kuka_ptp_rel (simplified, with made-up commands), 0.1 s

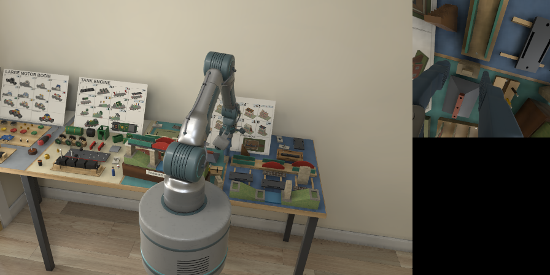R joints 34 48 100 0 32 -100, 501 -311 70, 0 0 -100, -92 40 0, 61. Torso joints 248. Base. Camera -990 198 1102, 83 -22 -52, -23 -97 5

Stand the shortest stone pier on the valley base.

PTP_REL {A1 0.01, A2 1.10, A3 -0.36, A4 0.01, A5 -0.75, A6 -0.02}
